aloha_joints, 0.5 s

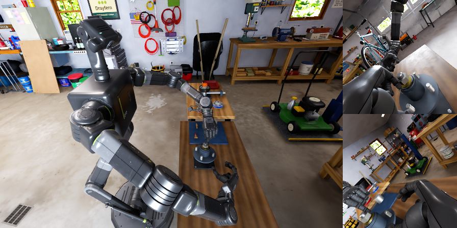R joints 73 31 -132 49 -137 -64 -54, 528 -134 120, -34 92 -17, 94 35 0, 55, tips 15 12 125, 23 82 126, 7 82 125, -10 40 66, -21 40 59. L joints 69 37 -88 83 125 -41 -67, 480 42 126, 2 -31 -95, -8 95 -31, 32, tips 15 -11 124, 15 -73 125, 7 -43 74, -10 -40 66, -22 -39 59. Torso joints 377. Base. Camera 348 -616 776, -8 81 -57, 100 7 -4
[1.203, 0.647, -1.536, 1.446, 2.183, -0.714, -1.161, 0.33, 0.015, -0.011, 0.124, 0.015, -0.073, 0.125, 0.007, -0.043, 0.074, -0.010, -0.040, 0.066, -0.022, -0.039, 0.059, 1.281, 0.546, -2.298, 0.860, -2.393, -1.124, -0.951, 0.58, 0.015, 0.012, 0.125, 0.023, 0.082, 0.126, 0.007, 0.082, 0.125, -0.010, 0.040, 0.066, -0.021, 0.040, 0.059, 0.377, 0.000, 0.000, 0.000]

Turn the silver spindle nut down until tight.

[1.226, 0.646, -1.600, 1.529, 2.150, -0.626, -1.093, 0.40, 0.015, -0.011, 0.124, 0.014, -0.087, 0.125, 0.007, -0.043, 0.074, -0.010, -0.040, 0.066, -0.021, -0.039, 0.059, 1.283, 0.552, -2.297, 0.873, -2.393, -1.120, -0.959, 0.57, 0.015, 0.012, 0.125, 0.023, 0.082, 0.126, 0.007, 0.083, 0.125, -0.010, 0.040, 0.066, -0.021, 0.040, 0.059, 0.378, 0.000, 0.000, -0.001]
